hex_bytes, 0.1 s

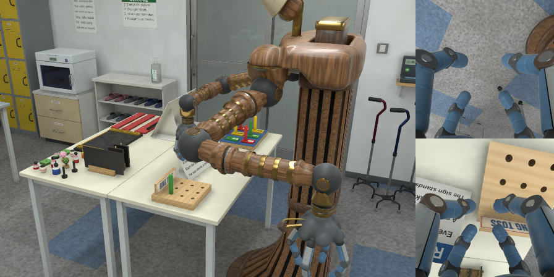R -91 823 1850, 1 100 1, -85 2 -53, 46, tips 0 -33 179, 33 0 179, 0 33 179, -33 0 179. L 314 760 934, 0 100 0, -80 1 60, 80, tips 0 49 179, 49 0 179, 0 -50 179, -50 0 179. Base. Camera 1755, 0 37 93, 100 -1 0

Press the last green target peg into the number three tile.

8A093B7FC800800800C4080080080080080080080080080080080080080080080080080080097D800800800800800800800800800800800800800800800
